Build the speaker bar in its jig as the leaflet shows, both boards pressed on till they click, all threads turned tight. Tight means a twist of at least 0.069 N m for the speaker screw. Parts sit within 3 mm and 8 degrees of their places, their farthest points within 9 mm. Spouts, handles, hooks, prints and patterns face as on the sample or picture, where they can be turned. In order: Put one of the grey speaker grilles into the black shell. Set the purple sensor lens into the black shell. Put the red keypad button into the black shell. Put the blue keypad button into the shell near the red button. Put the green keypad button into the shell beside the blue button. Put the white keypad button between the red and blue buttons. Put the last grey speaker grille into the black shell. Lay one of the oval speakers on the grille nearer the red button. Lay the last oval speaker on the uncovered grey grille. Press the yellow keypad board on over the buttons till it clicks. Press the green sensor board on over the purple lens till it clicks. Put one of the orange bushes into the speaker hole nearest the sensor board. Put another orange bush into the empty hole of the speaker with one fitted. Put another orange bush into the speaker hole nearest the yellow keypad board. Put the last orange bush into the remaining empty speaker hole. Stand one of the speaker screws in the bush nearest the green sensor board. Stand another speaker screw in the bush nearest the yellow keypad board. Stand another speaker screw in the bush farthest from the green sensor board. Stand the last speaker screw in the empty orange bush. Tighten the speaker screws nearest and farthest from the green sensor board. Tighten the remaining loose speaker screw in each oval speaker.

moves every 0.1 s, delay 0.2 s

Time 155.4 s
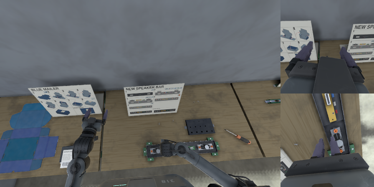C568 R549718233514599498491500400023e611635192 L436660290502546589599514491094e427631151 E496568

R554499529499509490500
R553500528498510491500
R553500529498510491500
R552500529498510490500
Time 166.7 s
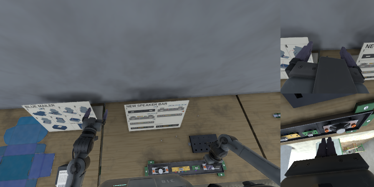C568 R622717197504579439600500507008e639603202 L433658288500546589599514493094e427629149 E496568

R500512500e495509503
R500509500
R500506500
R501505500
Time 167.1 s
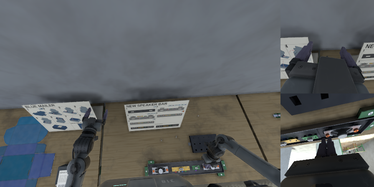C568 R622723197504579438600500507008e637606204 L433658288500546589599515493094e427629149 E496568

hold
R500501500
hold
hold
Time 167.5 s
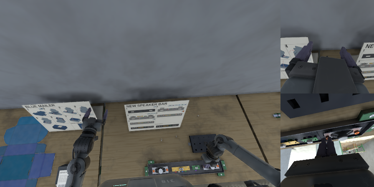C568 R623727195504579439600500508008e637610202 L434660286500546589599514493094e427631147 E496568

R500501499499500500500
R500502498
R500503498
R501504499
R500504500
R499503500
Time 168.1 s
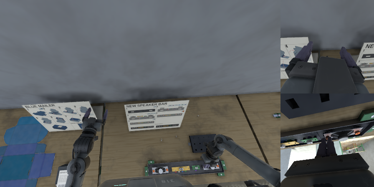C568 R623728194504578438600500508008e636611202 L434660286500546589599515493094e427631147 E496568

hold
hold
hold
R501500500
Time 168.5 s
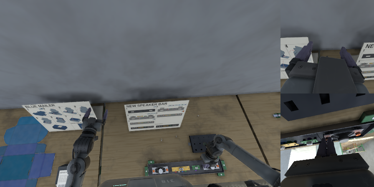C568 R623729194504578438600500507008e635612202 L434660286500546589599515493094e427631147 E496568

hold
R501500500
R501500500
R500501500
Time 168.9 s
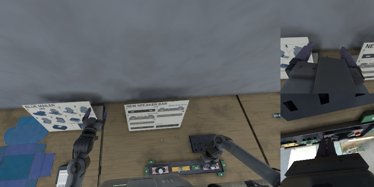C568 R623729194504578438600500508008e635612202 L434660286500546589599515493094e427631147 E496568

hold
hold
hold
R500501500
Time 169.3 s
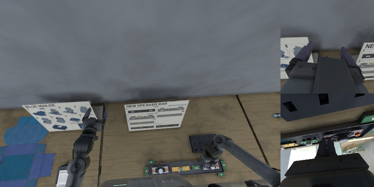C568 R623729194504578438600500508008e635613202 L434660286500546589599515493094e427631147 E496568

hold
R500502500
R500502500
R500502500
hold
